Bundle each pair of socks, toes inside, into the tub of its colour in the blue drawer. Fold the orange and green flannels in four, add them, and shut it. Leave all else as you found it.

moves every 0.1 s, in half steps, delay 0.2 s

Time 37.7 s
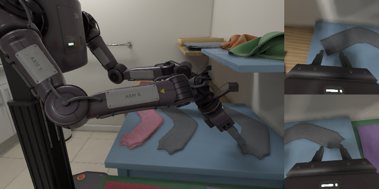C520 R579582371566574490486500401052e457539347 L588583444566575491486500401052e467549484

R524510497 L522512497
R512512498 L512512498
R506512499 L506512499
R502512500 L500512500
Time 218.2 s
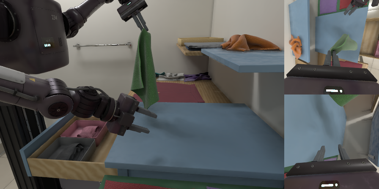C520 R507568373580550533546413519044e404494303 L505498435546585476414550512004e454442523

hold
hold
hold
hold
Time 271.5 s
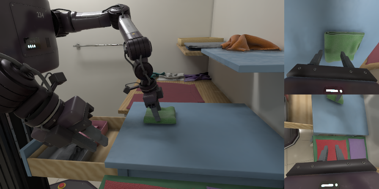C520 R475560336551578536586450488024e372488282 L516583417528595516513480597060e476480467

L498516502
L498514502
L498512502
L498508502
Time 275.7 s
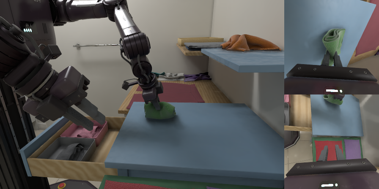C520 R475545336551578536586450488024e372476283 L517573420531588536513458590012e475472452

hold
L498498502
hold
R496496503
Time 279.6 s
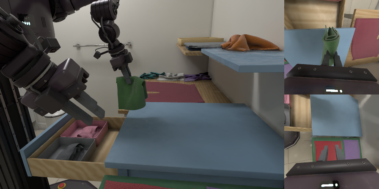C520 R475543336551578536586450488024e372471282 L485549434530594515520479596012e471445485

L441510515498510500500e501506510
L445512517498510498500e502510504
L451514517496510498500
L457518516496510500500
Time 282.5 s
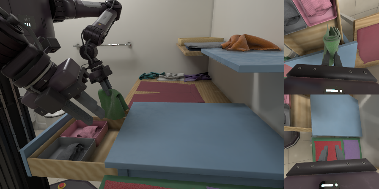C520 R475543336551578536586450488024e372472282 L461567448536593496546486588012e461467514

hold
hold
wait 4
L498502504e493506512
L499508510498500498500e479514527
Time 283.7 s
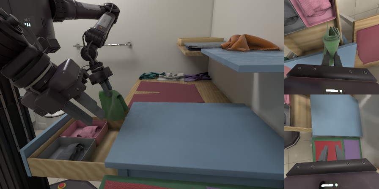C520 R475542335551578536586450488024e372472282 L461570451537593495545487588012e457470519

L501524522496496498500e438518545
L499524520496498498500e440516537
L501522520496494498500e450514529
L503522522496492498500e461510518
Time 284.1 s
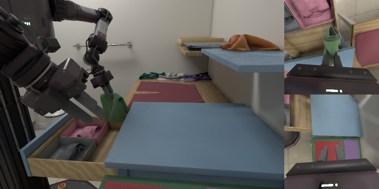C520 R475543336551578536586450488024e372471282 L461576456538592494542488590012e444475530

L503524520498490498500e475512511
L501524520498488498500e478514507
L501524516498488500500e488514503
L501526512500488498500e500516498
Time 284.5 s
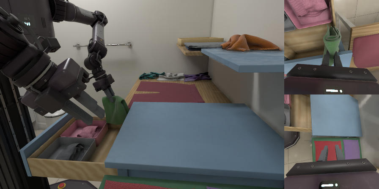C520 R475542336551578536586450488024e372471282 L462581460539592496536489593012e435478534

L498526506500492498500
L498524502502494498500
L496524496504496498500
L496526492
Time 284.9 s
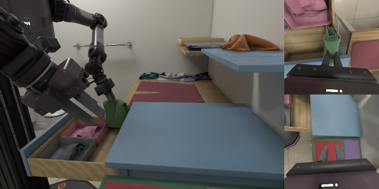C520 R475543336551578536586450488024e373471282 L462587462540591498529489595012e434481534

L495526488504498500500
L493522486504498500500
L493516488
L495510490502498498500
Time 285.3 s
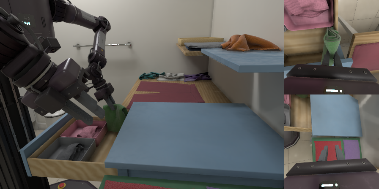C520 R475543336551578536586450488024e373471282 L462593460541591502528486595012e440486530

hold
hold
hold
L498500502
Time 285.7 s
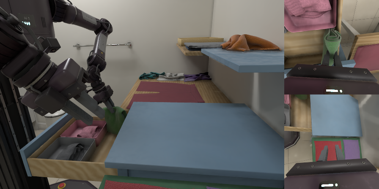C520 R475543336551578536586450488024e373471282 L461595458542591504527484595012e443489527

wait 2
L500502498
L500508496502498500500
L500516492504496500500
L499522488506494500500
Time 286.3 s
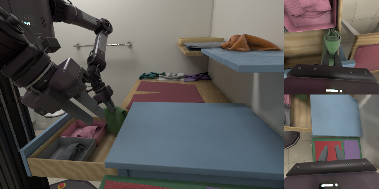C520 R475543336551578536586450488024e373471282 L461595458542591503527484595012e443490527

L501524484508492500500
L501526484508492500500
L501526484508494500500
L501524484508494498500
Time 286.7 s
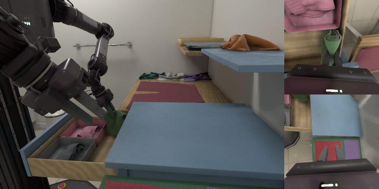C520 R475543336551578536586450488024e373471282 L462600455541591509523480595012e445497521

L501524484508494498500
L501524482508494500500
L501524482508494500500
L501526480508496498500
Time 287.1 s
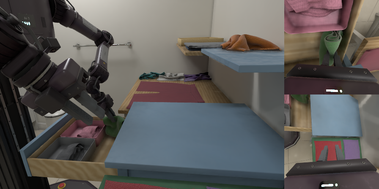C520 R475543336551578536586450488024e373471282 L462605451542589516518474595012e445508515

L501524480508496498500
L501522480508496498500
L499522480508496498500
L499520482506496498500
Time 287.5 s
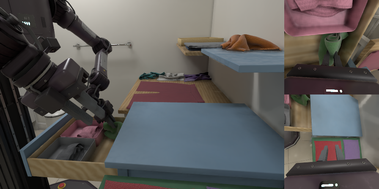C520 R475543336551578536586450488024e372471282 L463611446542588523515468594012e442517507

L501518482506498500500
L501516482504500500504
L499514482504500498500
L497514482504500498500
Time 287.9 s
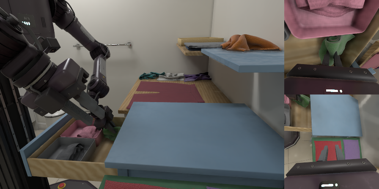C520 R475543335551578536586450488024e373471282 L463616442542586529512463592012e440524499

L497514484504500500500
L497512486504500500500
L497508490
L498504494
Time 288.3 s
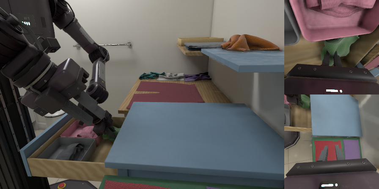C520 R475543335551578536586450488024e373471282 L463619438542585531512460591012e440527493

hold
hold
hold
hold
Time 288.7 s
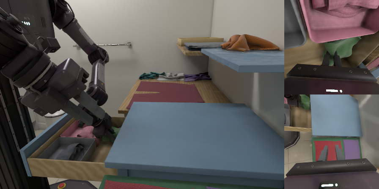C520 R475543336551578536586450488024e373471282 L463621436542585532512459591012e440528491

hold
L500500502
hold
L500500502
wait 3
L500500500
L500500498
L498502494
L497504490
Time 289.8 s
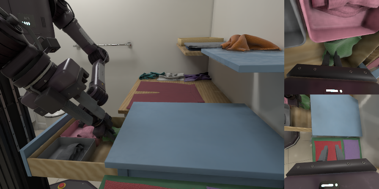C520 R475543335551578536586450488024e373471282 L463621436542585532512459591012e440528491

L497502488
L497502490
L498502494
L500502496
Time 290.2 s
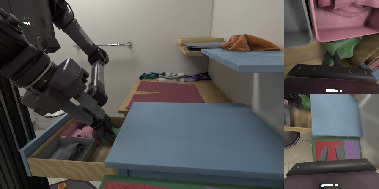C520 R475543335551578536586450488024e373471282 L463621433542585532512459591012e440529489

hold
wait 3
L498498502500500500540
L498498500500500500540
L498498500500500500540
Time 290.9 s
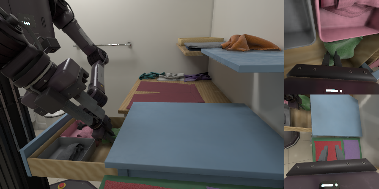C520 R475543335551578536586450488024e373471282 L463622433542585532512459591012e440529488

L500498498500500500540
L500498496500500500540
L498496496500500500534
L498494498
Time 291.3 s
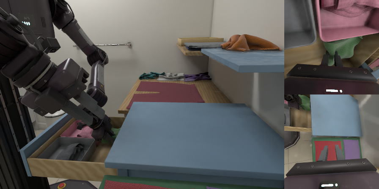C520 R475543336551578536586450488024e373471282 L463621432542585532513459590024e440529487

L498494498
L498494498
hold
hold
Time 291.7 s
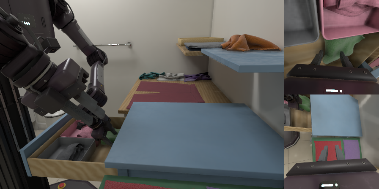C520 R475543335551578536586450488024e373471282 L463620431542585533513459590058e439530487

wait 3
L498496500
L498492498
L496486494
L494480492
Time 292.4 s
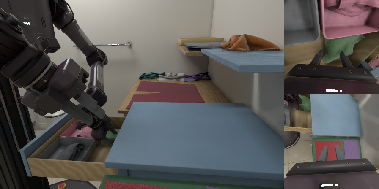C520 R475543335551578536586450488024e373471282 L463620431542585532513459590058e439530487

L494476494
L494474498
L496470500496500500500
L496468500490500501500
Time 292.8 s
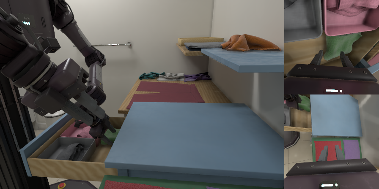C520 R475543335551578536586450488024e373471282 L462616429542585532513459590058e436531488

L494466502488498503500
L492462506486498505500
L493458510484500505500
L493456514484500503500
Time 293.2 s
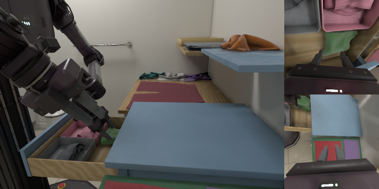C520 R475543335551578536586450488024e373471282 L461609429541587528513465593058e432532493

L493454516484498503500
L495456518486498503500
L495466516490500503500
L497478510494500502500
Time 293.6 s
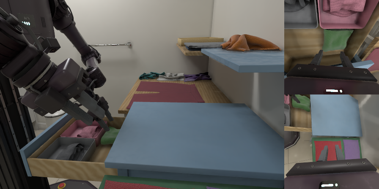C520 R475543336551578536586450488024e373471282 L460599431538591517513477596058e425530503

L498488506
L500496502498500500500
hold
L498500502
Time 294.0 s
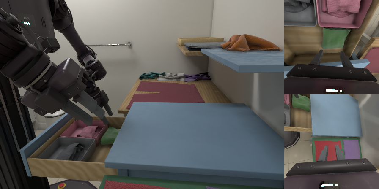C520 R475543336551578536586450488024e373471282 L459594434536593512513482597058e419530507

hold
L498498502500500500492
L500490502
L502480502498500498500
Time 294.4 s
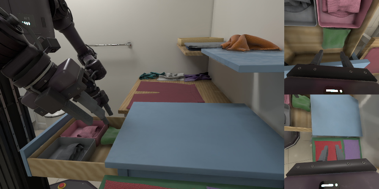C520 R475543336551578536586450488024e373471282 L459594434536593512513483598058e419529507

L506464504494500496500
L514450505492500494500
L518442505492502496500
L522438505492502496500
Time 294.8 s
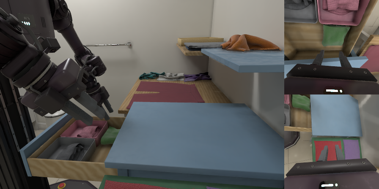C520 R475543335551578536586450488024e373471282 L461588434538592509513485598050e415530507

L524436507492500494500
L530434506492500492500
L536432504494500492500
L542430504496500492500
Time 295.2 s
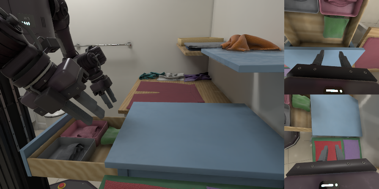C520 R475543335551578536586450488024e373471282 L466574435541591502514492599050e399535501

L548430503496500492500
L556428501495500490500
L562426501495500490500
L568424500495500490500
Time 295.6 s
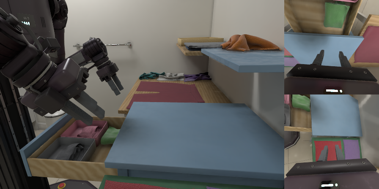C520 R475543335551578536586450488024e373471282 L476559435545589498513495599050e388541481

L572426498497500490500
L574426496497500490500
L574428496495500490500e579498474
L574432498495500490500e580498500
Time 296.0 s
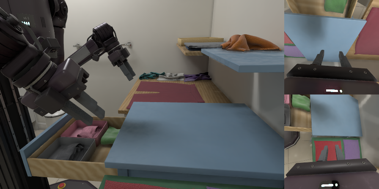C520 R475543335551578536586450488024e373471282 L492542434551586495513497599050e396542459

L574436500495500490500e582494505
L572436498497500490500e582486499
L574434496499502490500e586480501
L578434496499502490500e586474499
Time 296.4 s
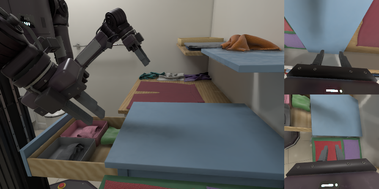C520 R475543336551578536586450488024e373471282 L509528433556582492514500599050e413541454

L580434496497502490500e588466495
L582434495498502492500e586458493
L582440495500502492500e582454495
L582446493499502490500
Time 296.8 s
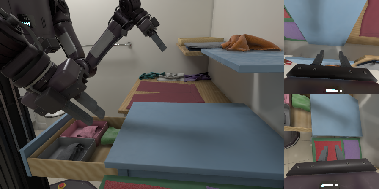C520 R475543335551578536586450488024e372471282 L526514431561579491515500599050e432535452

L580456494497500490500
L578466496498500492500
L576480496498502492500
L572492494
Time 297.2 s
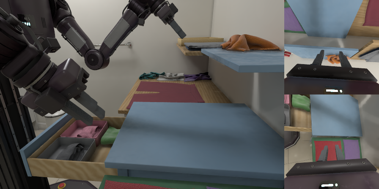C520 R475543335551578536586450488024e372471282 L545503429565575489516500599050e448525452

L568498494500500496500
L566500494500500494500
L564506494
L562510495
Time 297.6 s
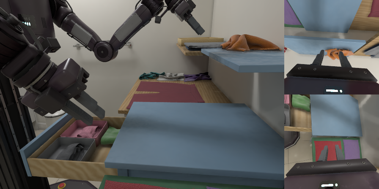C520 R475543335551578536586450488024e372471282 L561501428567573489517500599050e458516457

L560514495498500496500
L554518495
L538518498
L522512499500500498500
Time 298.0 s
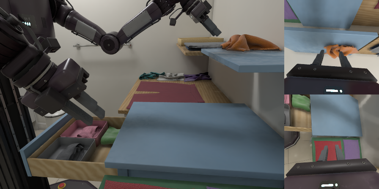C520 R475543335551578536586450488024e372471283 L575503425569571488517500599050e465508462

L508506502
hold
hold
hold
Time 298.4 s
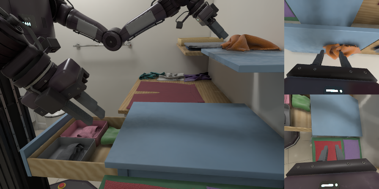C520 R475543335551578536586450488024e372471283 L580505425570571488517500599050e468504463

hold
L498500502
B500504500
B502516500
B504532500
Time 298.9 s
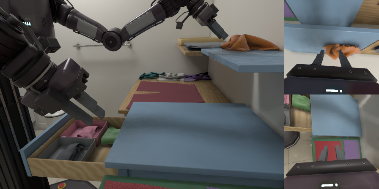C520 R475543336551578536586450488024e372471283 L580506425570571488517500599050e467504463

B505544500
B505549500
B505546500
B504537500
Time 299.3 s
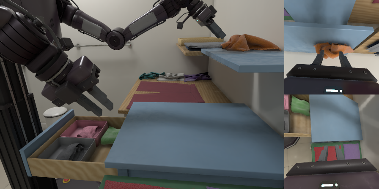C520 R479543350551578536586450488024e376471294 L584506439570571488517500599050e470504475

B502521500
hold
hold
hold
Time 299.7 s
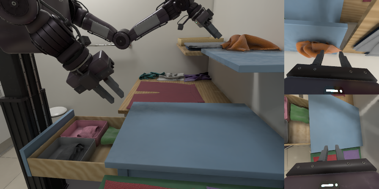C520 R483542365551579535586450489024e379471310 L588506455570571488517500599050e474504491

hold
hold
hold
hold
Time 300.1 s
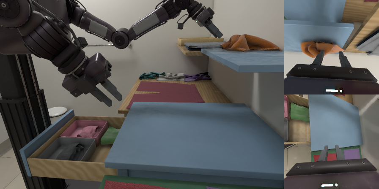C520 R482543362551578536586450488024e379471310 L587505451570571488517499599050e474504490

hold
hold
hold
L505498512496498498482
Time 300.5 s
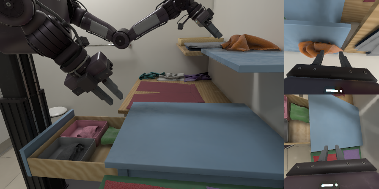C520 R482543363551578536586450488024e379471310 L587506452570571488517500599050e474504491

L511500525492494498500
L522500537486488497500
L530498542480482495500
L532500542478480493500
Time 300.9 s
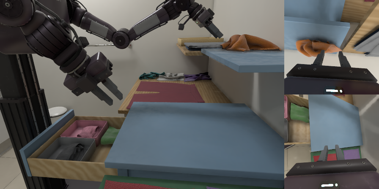C520 R482543363551578536586450488024e379471310 L589506455571570488514504599040e474504492

L534502538475480491500
L534506530476480493500
L533506522476480493500
L531512512476480493500
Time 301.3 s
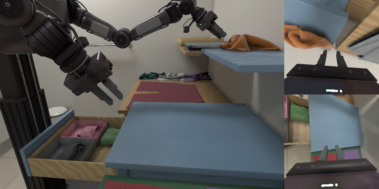C520 R482543363551578536586450488024e379471310 L597506464576564487499521598032e475503494

L528520504478480493500
L526522499480482493500
L524524497484484495500
L522522499490492497500
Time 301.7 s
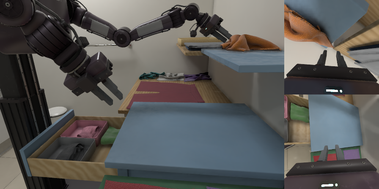C520 R482543363551578536586450488024e379471310 L605510465580558488486538591032e475502493

L520516499
L518512499
L516512497
L514510497
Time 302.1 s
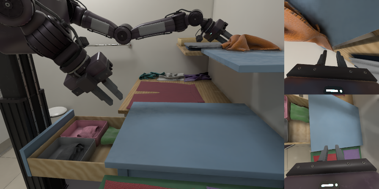C520 R482543363551578536586450488024e379471310 L611515464582556488483544588032e477498491

L512506497
L510504499
L506502500
L502500502
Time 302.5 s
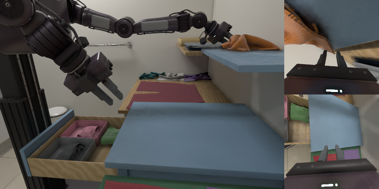C520 R482543363551578536586450488024e379471310 L615517463582556488483544588032e480490488

L496500502
hold
L490500503
hold
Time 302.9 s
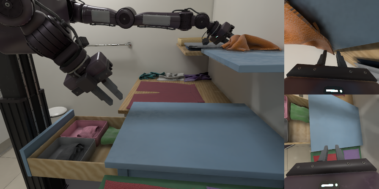C520 R482543363551578536586450488024e379471310 L617518463582556488483544588032e482479485

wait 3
L490498505500500500492
L490500505
hold
hold
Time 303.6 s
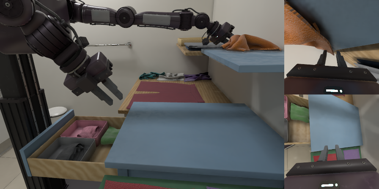C520 R482543363551578536586450488024e379471310 L617518463582556488483544588032e482478485

L490500505500500500492
L490502505500498502492
L490502507500498502492e498506492
L490502507500500502493e496512494
